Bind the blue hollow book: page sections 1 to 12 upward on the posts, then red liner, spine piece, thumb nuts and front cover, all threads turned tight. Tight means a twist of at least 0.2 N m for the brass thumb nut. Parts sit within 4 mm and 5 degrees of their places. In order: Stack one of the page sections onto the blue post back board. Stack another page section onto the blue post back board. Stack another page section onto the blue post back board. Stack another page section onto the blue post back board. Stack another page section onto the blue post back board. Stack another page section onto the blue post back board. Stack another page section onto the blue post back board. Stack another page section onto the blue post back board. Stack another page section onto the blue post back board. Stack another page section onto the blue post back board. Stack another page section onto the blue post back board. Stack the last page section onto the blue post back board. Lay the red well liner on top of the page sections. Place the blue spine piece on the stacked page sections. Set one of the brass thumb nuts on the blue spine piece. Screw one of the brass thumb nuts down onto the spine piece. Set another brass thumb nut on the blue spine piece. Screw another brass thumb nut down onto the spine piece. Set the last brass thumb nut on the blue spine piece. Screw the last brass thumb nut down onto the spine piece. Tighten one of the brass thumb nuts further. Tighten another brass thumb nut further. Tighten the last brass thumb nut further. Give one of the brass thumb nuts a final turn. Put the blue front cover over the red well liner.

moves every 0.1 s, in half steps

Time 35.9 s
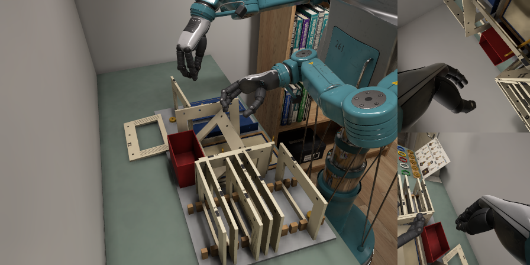C539 R497601433497600495436495424000t516543624i524551626m506551625e537584516 L524620418446527420583500444045t515483624i524423626m506423625e584596373

R513516504494506506500t499492500i501506500m500509501 L512486466531488482500
R524530509488514511500t499488500i499508499m500512500 L512486466531488482500e521488467
R534544512485518516500t499489500i500511500m500510500 L512486466531488482500
R543554515482520519500t500493500i499508500 L512484466531488482500
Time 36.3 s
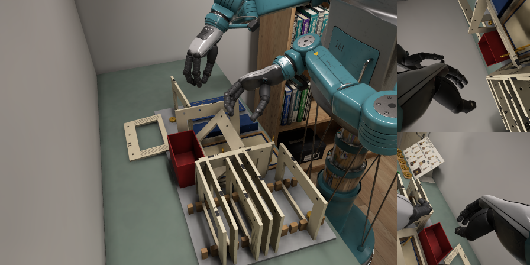C539 R501607434488599488430483430012t515533624i524559625m506562625e537593523 L527618411459552425588500452045t515483624i524423626m506423625e588594366

R548558515481522521500 L512486466532488485500
R548558515481524521500 L513486464532488485500
R546558514482524524500 L514488462532488485500
R546558512484522524500 L513488464534488485500
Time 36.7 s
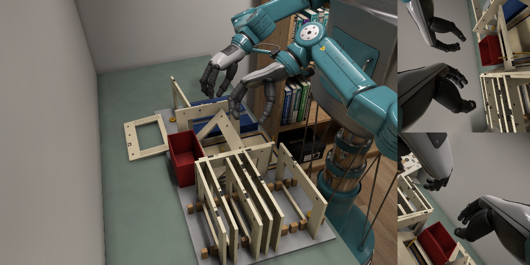C539 R512621437467591477424460449019t515530624i524564625m507564625e542608531 L531616403474575439592500461045t515483624i524423626m506423625e594593359

R548560513484522524500 L513488464533486487500
R546558512486524527500 L512488462533486487500
R546558512487524528500e542560494 L512488462533488489500
R546558512489524528500e543556490 L514490462535488490500
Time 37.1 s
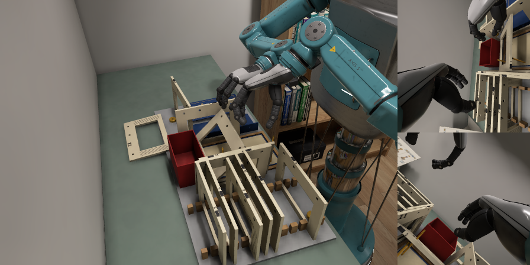C539 R520631440449582475426443465019t515530624i523564625m507564625e551622532 L533614397485588455595500468045t515483624i524423626m506423625e601593353

R545560512489522528500e544554486 L514490462535488490500
R539560510491520524500e544550486 L514490462535488490500
R531560507494516519500e540540485 L514490462534488492500
R518556503497510511500e530526492 L514490462534488492500
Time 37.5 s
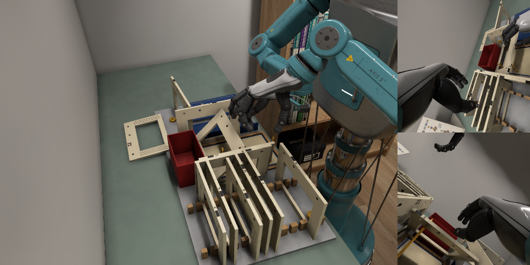C539 R528645442431569479433428480019t515530624i523564625m507564625e560632529 L537612389496598481598500478045t515483624i524423626m506423625e610593347

R508548500498504506500 L514492462533488493500
R502534501 L509492469528490496500
R500518500 L508496480520492496500
L503498489
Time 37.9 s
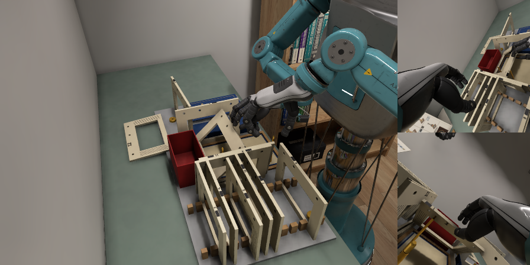C539 R529651442430568479435427481019t515530624i523564625m507564625e563635529 L539611384500600499599500484045t515483624i524423626m506423625e618592343

R499502502 L501500496504500499500
L500500500502500501500
hold
hold
